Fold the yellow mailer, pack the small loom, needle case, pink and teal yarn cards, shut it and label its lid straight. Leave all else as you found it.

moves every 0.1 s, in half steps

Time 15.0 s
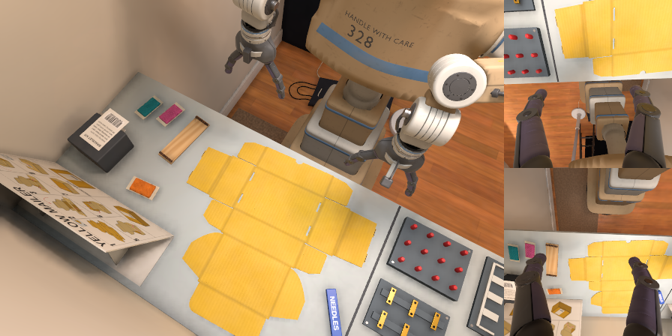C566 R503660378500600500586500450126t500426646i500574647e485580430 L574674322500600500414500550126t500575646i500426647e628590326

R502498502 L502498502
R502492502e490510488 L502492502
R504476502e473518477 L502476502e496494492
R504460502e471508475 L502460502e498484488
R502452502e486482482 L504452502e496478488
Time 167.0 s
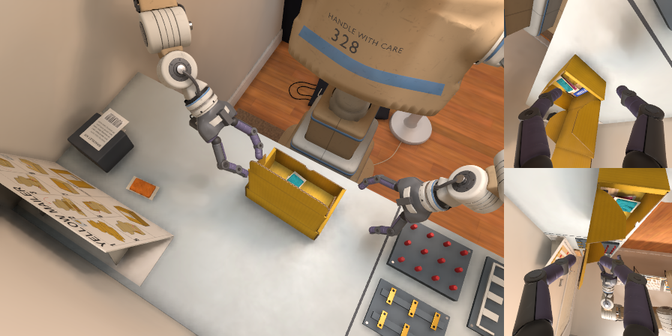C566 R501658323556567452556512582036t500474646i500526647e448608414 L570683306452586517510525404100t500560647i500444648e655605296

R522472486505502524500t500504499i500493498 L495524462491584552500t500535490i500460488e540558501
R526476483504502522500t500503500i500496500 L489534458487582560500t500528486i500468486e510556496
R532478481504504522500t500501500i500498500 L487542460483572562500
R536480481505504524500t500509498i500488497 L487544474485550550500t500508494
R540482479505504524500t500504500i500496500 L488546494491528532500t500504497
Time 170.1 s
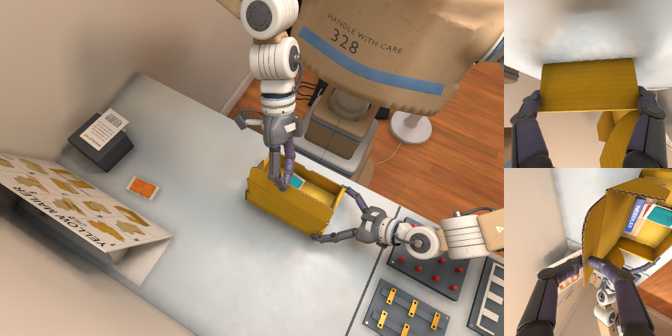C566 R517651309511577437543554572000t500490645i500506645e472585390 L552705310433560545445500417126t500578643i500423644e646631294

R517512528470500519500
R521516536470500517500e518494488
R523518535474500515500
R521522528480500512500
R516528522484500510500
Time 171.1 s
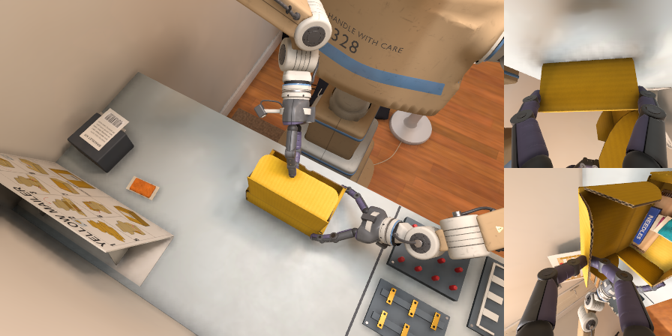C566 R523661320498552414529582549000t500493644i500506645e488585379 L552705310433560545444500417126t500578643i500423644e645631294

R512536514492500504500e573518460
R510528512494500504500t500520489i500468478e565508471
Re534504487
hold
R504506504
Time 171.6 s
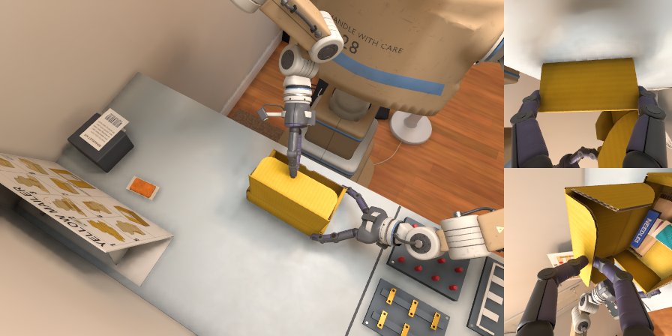C566 R524666321496547412526586545000t500493643i500507646e501586373 L552705310434560545444500417126t500578643i500422644e646631294

hold
hold
Rt500519490i500467477
R500498504500500500500
hold
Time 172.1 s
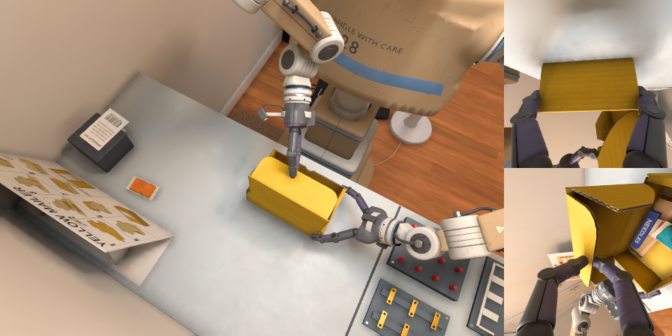C566 R524665321496546412526586544000t500493643i500507646e502586373 L552705310434560545444500417126t500578643i500422644e646631294

Ri500466476
R502502506
R500498506500500500500
hold
hold
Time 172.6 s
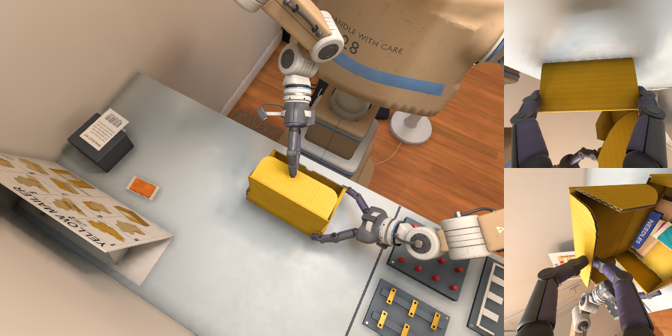C566 R524665321496546411525586544000t500493643i500507646e502586373 L552705310434560545444500417126t500578643i500422644e646631294

hold
Lt500483506i500525507
R500498506500500500500t500518491i500466475
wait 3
Rt500516492i500469478
Rt500508497i500485492
Rt500499500i500501500
Rt500498500i500502500
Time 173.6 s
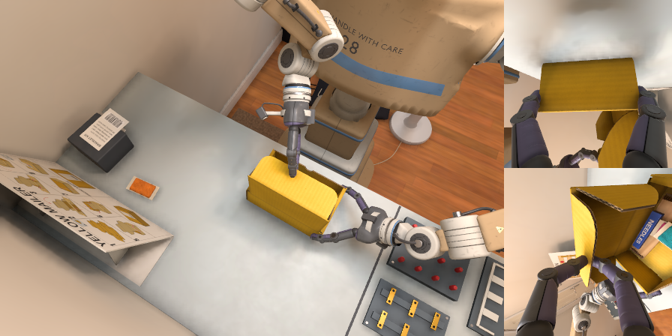C566 R524664321497546411525587544000t500492644i500508646e502586373 L552705310434560545444500417126t500578643i500422644e646631294

Rt500496500i500504500
Rt500485501i500515500
Rt500475502i500521500
Rt500475501i500516500
Rt500482500
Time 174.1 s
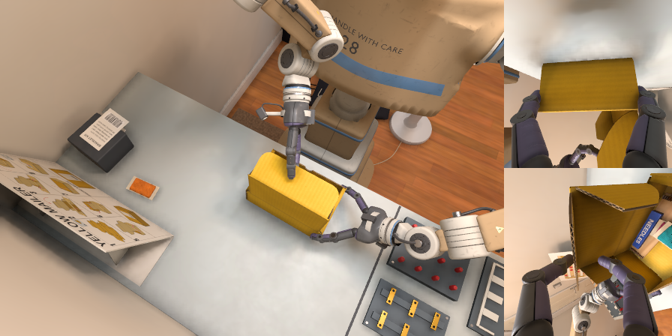C566 R524665321496546411525586544042t500467646i500526647e502586373 L552705310434560545444500417126t500578643i500422644e645631294

Rt500490499
Rt500499500
Rt500507501
Rt500509501
Rt500509501
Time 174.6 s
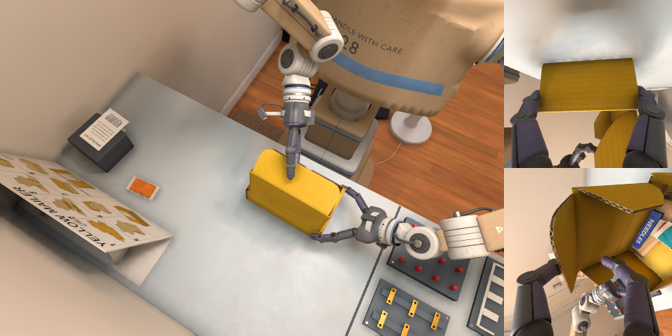C566 R524665321496546411525586544048t500464646i500529646e502586373 L552705310434560545444500417126t500577644i500423644e645631294

Rt500507500
hold
Rt500501500i500503500
R504486512518504490500e437476535
R516466520537506477500t500498500i500503500e394456570
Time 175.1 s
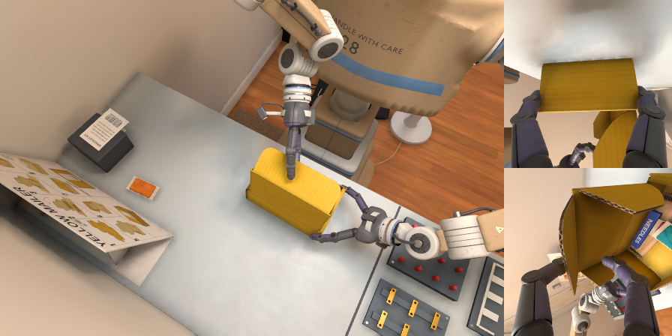C566 R524664321496550413527584547046t500468646i500530646e498584375 L552705310434560545444500417126t500577644i500423644e645631294

R518434514555504467500t500498499i500502500e370452599
R510410502567500462500t500499500
R496412480571498458500i500501500
R481436460571498456500
R471470447561500463500
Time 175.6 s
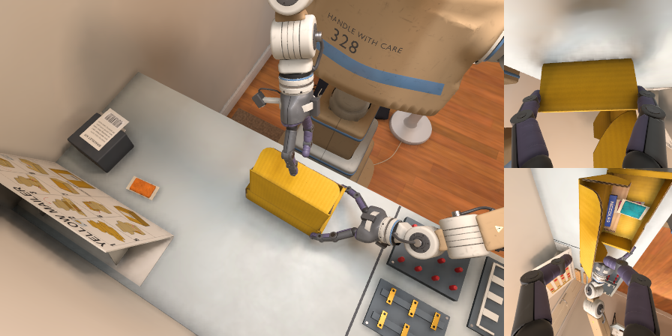C566 R525649320516587453548535580049t500467646i500532646e477577392 L552705310434560545444500417126t500577644i500422644e645631294

R465492441551500471500e547522445
R465506441541500475500e572524432
R477502461524500485500e559522449
R490496484
hold
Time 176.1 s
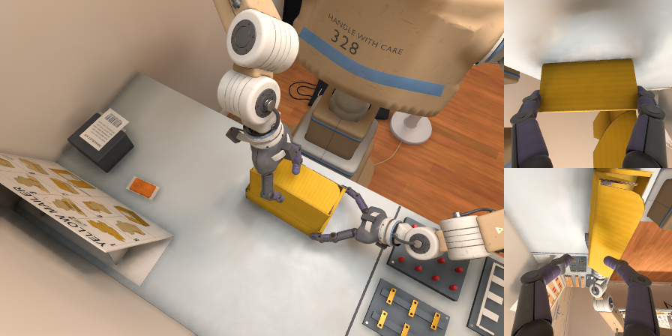C566 R519649308532593482551500586049t500467646i500532646e489582380 L552705310434560545444500417126t500577644i500422644e645631294

hold
hold
R500498504
R508494516502510500500t500497500i500503500
R527486547506532502500
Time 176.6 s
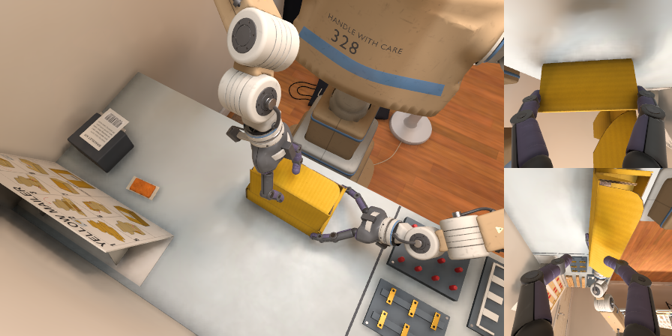C566 R519649309531593481553500585050t500466646i500533646e488582381 L552705310434560545444500417126t500577644i500422644e645631294

R542478575510552504500
R546482587512564504500
R544496583514570504500
R540512573514572504500e508492502
R535526563514574502500e520490496
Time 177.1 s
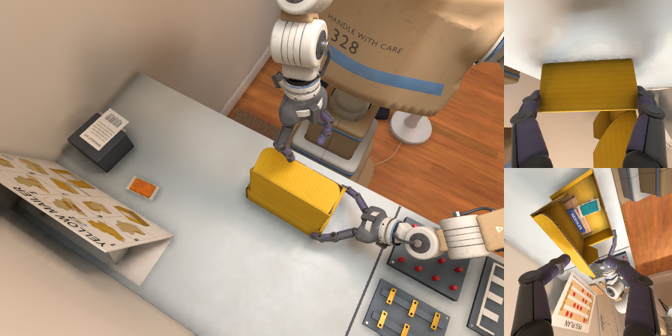C566 R529647328516596477590496544054t500464646i500535646e484578387 L552705310434560545444500417126t500577644i500422644e645631294

R525538545512574502500e530492489
R517550532508574502500e533506477
R512572520506578502500e537516467
R506590514504578500500e539528459
R504602508502574500500e535544451
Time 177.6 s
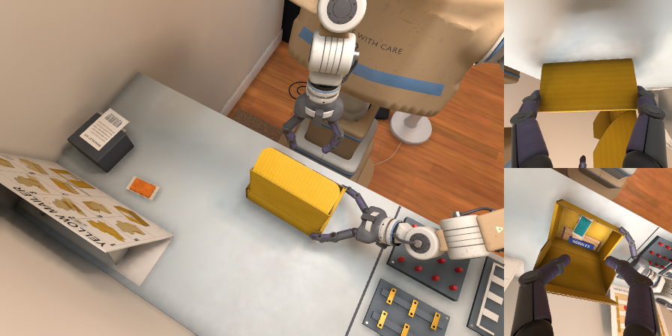C566 R533664335498598478597496477054t500464646i500535646e493580380 L552705310434560545444500417126t500577644i500422644e645631294

R502602504500560500500e527558451
R498602500500546500500
R494596496502534500500
R494584494502524500500
R494564494500518502500
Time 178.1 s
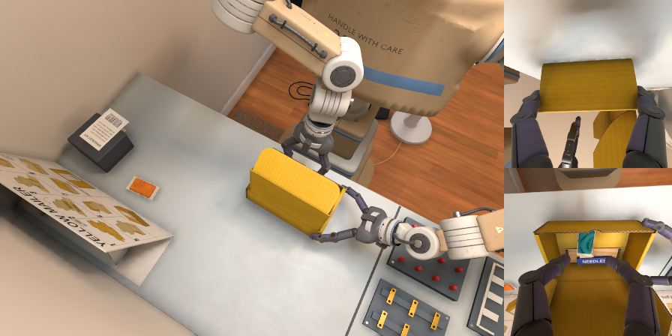C566 R533689334490598483581498441054t500464646i500535646e499596370 L552705310434560545444500417126t500577644i500422644e645631294

R496534498
R498508502498502500500
hold
hold
hold
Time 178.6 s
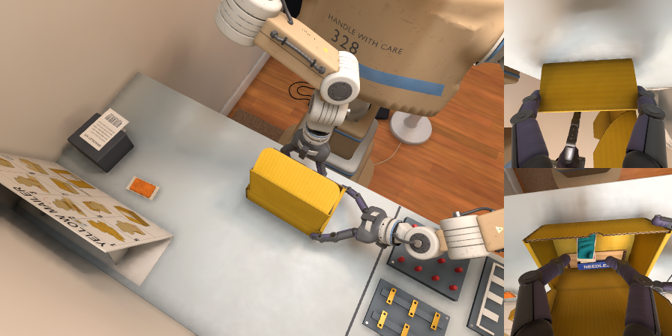C566 R532694333489598482578498438054t500464646i500535646e499599368 L552705310434560545444500417126t500577644i500422644e645631294

hold
R498496504
hold
hold
R498498504
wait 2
R498524502
R496554502
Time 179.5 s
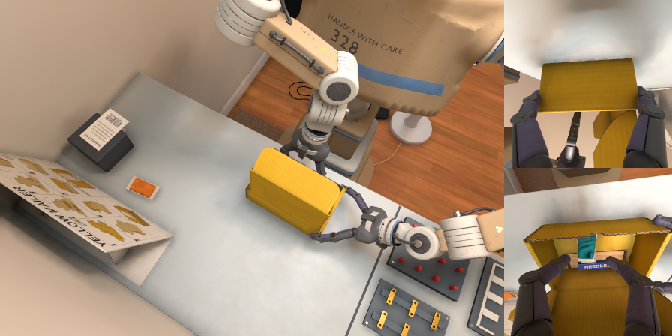C566 R532696333489598483578498438054t500464646i500535646e499600368 L552705310434560545444500417126t500577644i500422644e645631294

R496566502
R498560502e508538490
R498544504e510530492
R500528504
R498514504
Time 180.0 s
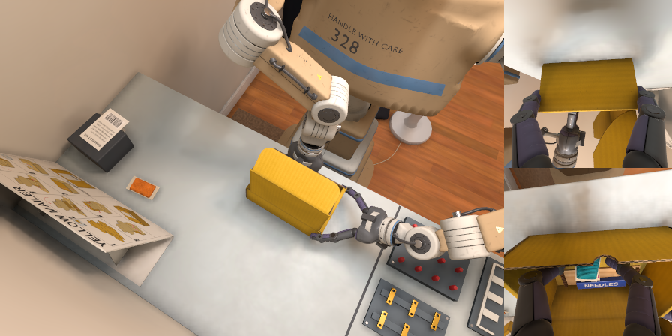C566 R531710333489598483578498438054t500464646i500535646e501610365 L552705310434560545444500417126t500577644i500422644e645631294

hold
hold
R500496502t500504500i500497500
Rt500505500i500495500
Rt500505500
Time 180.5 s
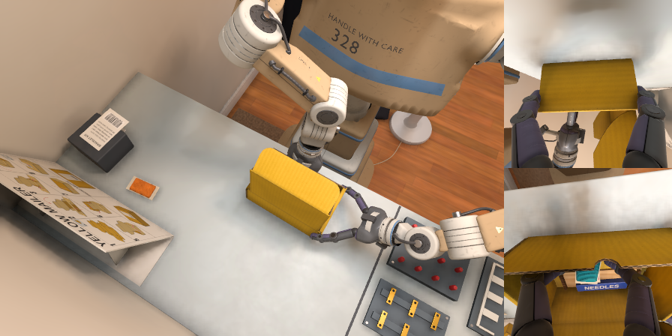C566 R531710333489598483578498438048t500468646i500532646e500610365 L552705310434560545444500417126t500577644i500422644e645631294

Rt500506500i500495500
Rt500506500i500495500
Rt500506500i500495500
Rt500501500i500499500
Rt500504499i500494499
Rt500508497i500489497
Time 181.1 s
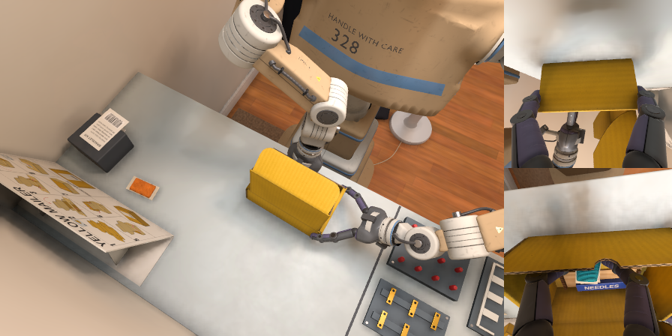C566 R531710333489598482578498438039t500473647i500528647e500610365 L552705310434560545444500417126t500577644i500422644e645631294

Rt500510497i500486496
hold
R498496500i500486496
R494494496500498500500
R492494492500494500500
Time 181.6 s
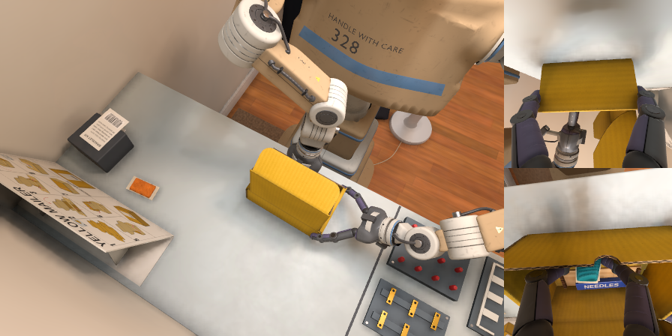C566 R531710332489598482579498439037t500474646i500528646e500610365 L552705310434560545444500417126t500577644i500422644e645631294

R490494492500492502500
R490496494500494502500
R492498494500496502500t500508498i500488497
R494498496t500503499i500495499
R496498500500498500500t500499500i500501500
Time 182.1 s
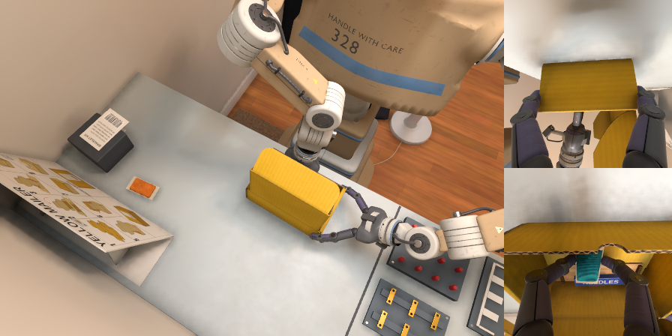C566 R529710330489598482582499442038t500473646i500528646e500610366 L552705310434560545444500417126t500577644i500422644e645631294

Rt500497500i500503500
Rt500496500i500505500
Rt500493500i500506500
Rt500495500i500503500
Ri500501500
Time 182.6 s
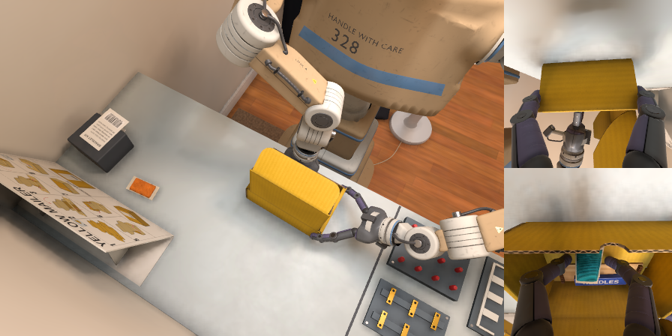C566 R529710330489598482582499443051t500466646i500534646e499610366 L552705310434560545444500417126t500577644i500422644e645631294

hold
hold
R502474506
R504450510
R506426514500498500500
R510412518500496498500
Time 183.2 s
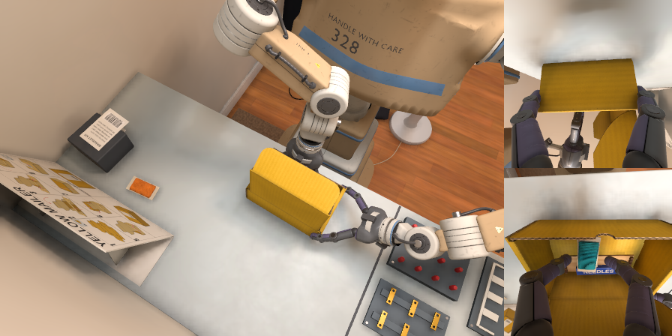C566 R530699332489598482582499443051t500466646i500534646e498604367 L552705310434560545444500417126t500577644i500422644e645631294

R514394520500490498500e491422528
R514384522498484496500
R510378516498474496500
R504376508498462498500
R500376502500442500500
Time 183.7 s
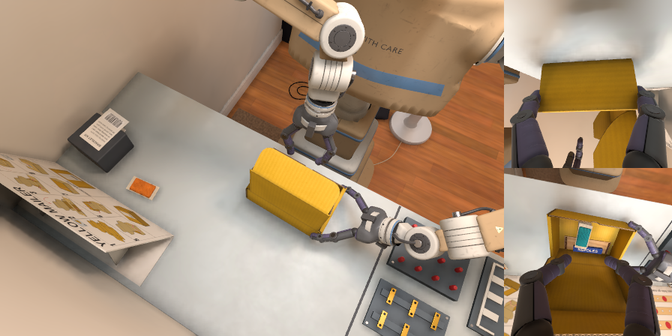C566 R533669335496597478593496464051t500466646i500534646e494584377 L552705310434560545444500417126t500577644i500422644e645631294

R498378500500422500500t500501500i500499500
R494398496498414498500e469452555
R488422486494412498500
R479446466492416498500
R467460447488420496500
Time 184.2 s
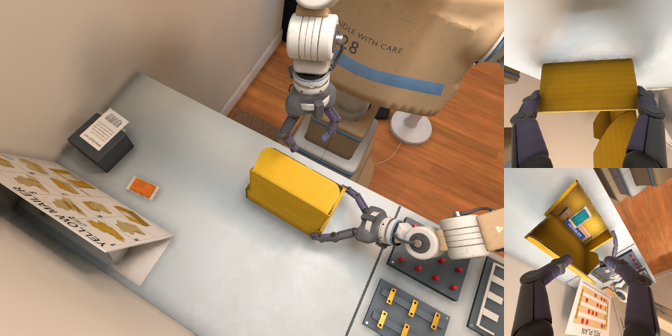C566 R530648329514596478593495537050t500467646i500533646e487573389 L552705310434560545444500417126t500577644i500422644e645631294

R456476433486422496500
R450492427484424496500
R446510425484430496500
R448518433486442496500
R465514457490464498500
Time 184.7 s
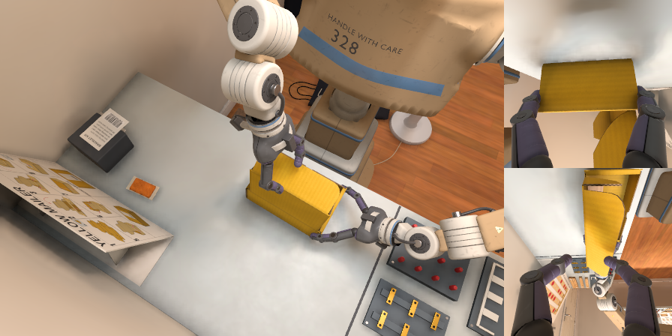C566 R518648311531593481555498583050t500467646i500533646e486579384 L552705310434560545444500417126t500577644i500422644e645631294

hold
hold
hold
hold
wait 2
R500500504
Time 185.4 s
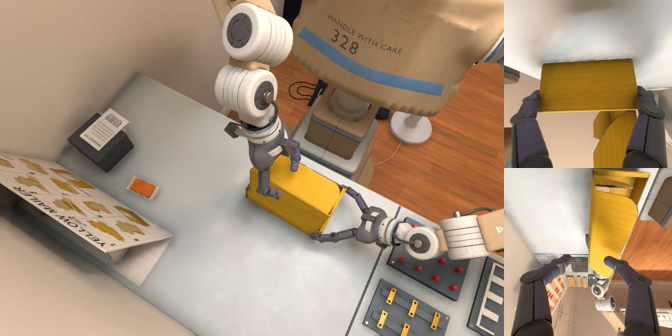C566 R517649310532593480554500584050t500467646i500533646e487580383 L552705310434560545444500417126t500577644i500422644e645631294

hold
hold
hold
R498502502i500499500
R498510500502498498500
R502528508508498494500
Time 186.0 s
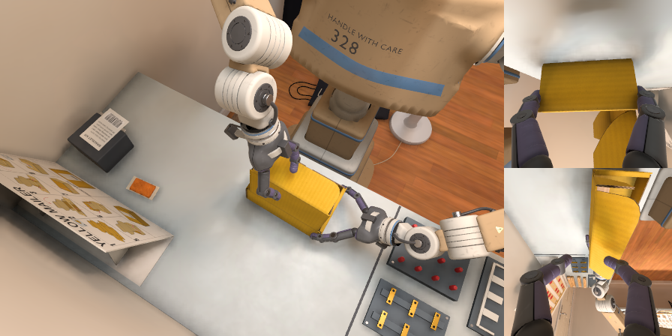C566 R517650309532593481553499585049t500467646i500533646e487581382 L552705310434560545444500417126t500577644i500422644e645631294

R508544520514500492500
R515552530516500490500
R519552534514500490500t500505500i500495500
R517544534
R515534530t500505500
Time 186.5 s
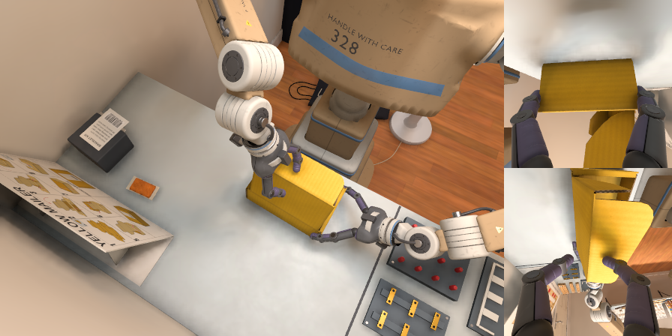C566 R521662315539592491553486584043t500470646i500530646e483588380 L552705310434560545444500417126t500577644i500422644e645631294

R515530528496500502500i500497500e482506508
R515528530494500504500t500509497i500487497
R517528532488500510500t500517494i500475492
R519530534480500514500t500519493i500470489
R517530536470500519500t500508498i500485496
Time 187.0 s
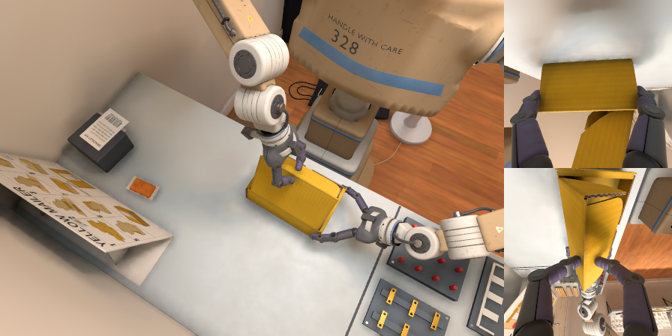C566 R526669322534593484553495585015t500484642i500516643e478588383 L552705310434560545444500417126t500577644i500423644e645631294

R519532538466500521500t500490505i500509505
R517534536466500521500t500486506i500512505
R515534530468500519500t500486505i500513505
R513534526470500515500t500492502i500507502
R513534524474500513500t500497501
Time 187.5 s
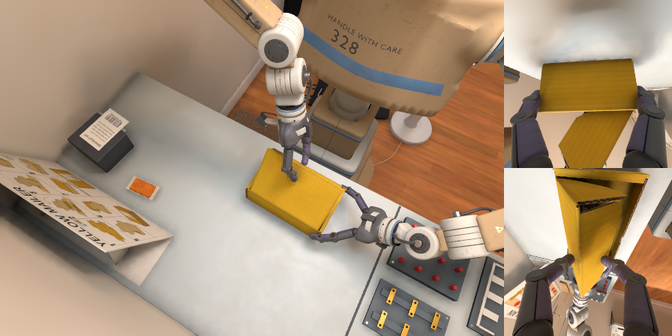C566 R530678329519589458551527581043t500470648i500529648e476588385 L552705310434560545444500417126t500577644i500422644e645631294

R510534522476498513500t500501500i500499500
R508532520478498510500t500508498i500492498
R508532516482498508500t500512496i500486496
R506530514486500506500
R506526514490500504500
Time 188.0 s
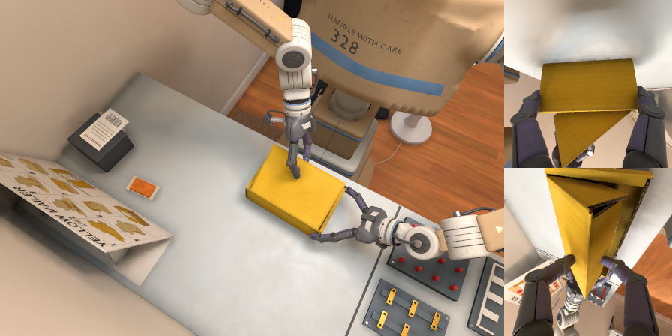C566 R532686333513582444548544576037t500473646i500527647e481593379 L552705310434560545444500417126t500577644i500422644e645631294

R504524516
R504520514496500502500
R504518512e510514488
R502512508e504506494
hold
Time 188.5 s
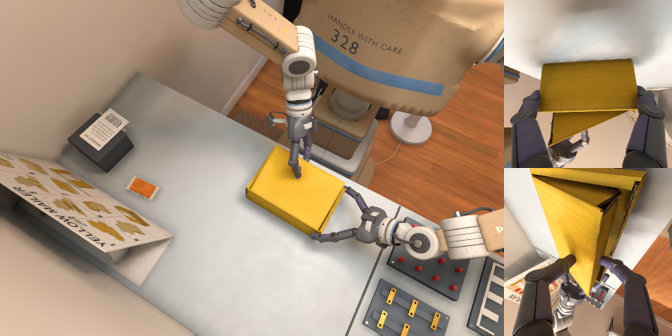C566 R533691335512580441547548574035t500474646i500525647e484597375 L552705310434560545444500417126t500577644i500422644e645631294

hold
hold
R504500510510500496500t500503499i500496499
R508500518516502494500t500501500i500499500
R512502522518502492500t500499500i500502500
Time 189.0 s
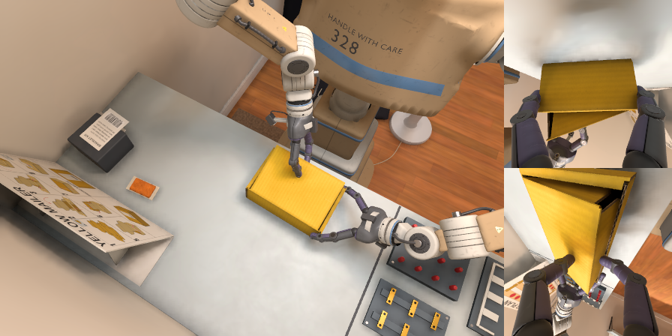C566 R534691337514583447549541577037t500471646i500525647e483596376 L552705310434560545444500417126t500577644i500422644e645631294

R512504522516502494500t500498500i500504500
R510514518
R508522514498500500500
R504528510492500502500t500502499
R504528510492500504500t500503499
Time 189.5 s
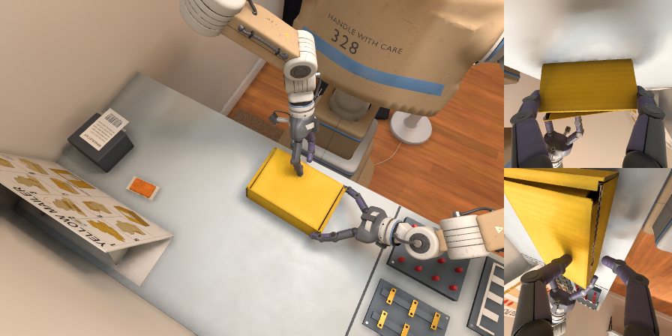C566 R537697340515584448550539578046t500467646i500529647e484600374 L552705310434560545444500417126t500577644i500422644e645631294

R502520506
R500512504t500505499
R500506504
R500504504t500506499
hold
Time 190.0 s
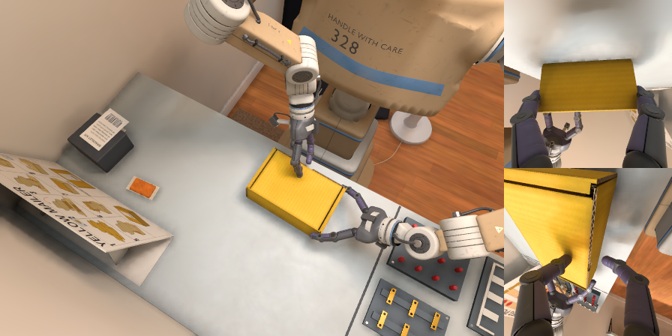C566 R537699340514584447549541577046t500467646i500530647e486603372 L552705310434560545444500417126t500576644i500422643e645631294

R500502504t500507499
hold
hold
R502470508t500506500
R504442512t500508500i500495500e502438518
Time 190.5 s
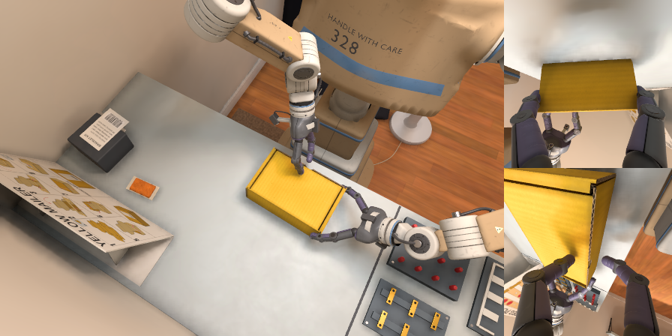C566 R537696341514584447549540577040t500473646i500529647e486601372 L552705310434560545444500417126t500576644i500422643e645631294

R496434510
R482446506500500502500t500504501i500495500
R448460507498502506500t500501500i500498499
R412466512496504510500t500507498i500489497 L498498502
R378472517496508514500t500501500i500497500 L498498498500498498500
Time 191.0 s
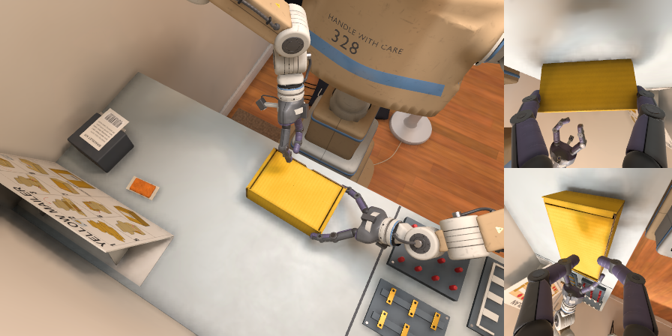C566 R524684343509584446548544576023t500480645i500520645e479589382 L552705310434560545444500417126t500576644i500422643e645631294

R356476523496510518500t500506498i500492498e402494592 L498496494498494498500
R339478530494510520500t500497501i500503501e395502618 L498496488498492498500
R335482538494510520500i500503501e391530641 L498498486500492500500
R343486546494510520500e403552650 L498498484500490500500
R351492555494512520500e422574656 L500498482500488498500
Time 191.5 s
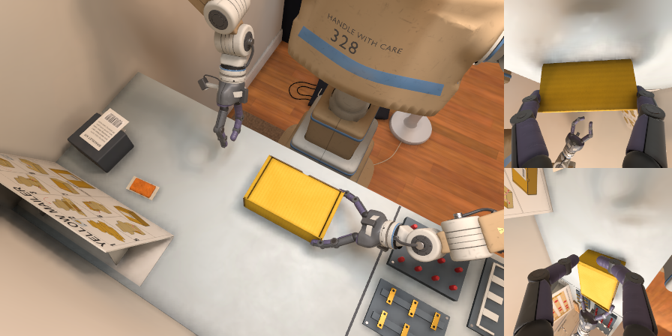C566 R484680351491581442546555570027t500478646i500521646e453593413 L551705306431561540450500413126t500577644i500422643e646631294

R365494565494512520500e446576659 L500496478498486498500
R378498575496512518500 L499498474498486500500
R380498581496512518500 L499496474500486500500
R380498583494512518500 L499496476500486500500
R378500585494512518500 L497498476500484502500
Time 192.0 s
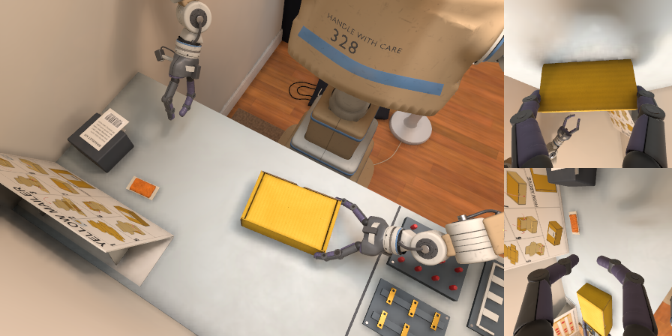C566 R450680371473576440544565562027t500478646i500522646e447615458 L550705299428562531461500408126t500577644i500422644e648632294

R380500587496512516500 L500498478500486502500
R384500583496512516500 L499498476500488502500
R392498578496512516500 L500498478500488502500
R406498568496512514500 L500498482500488502500
R425498554496510512500 L502498488500492500500
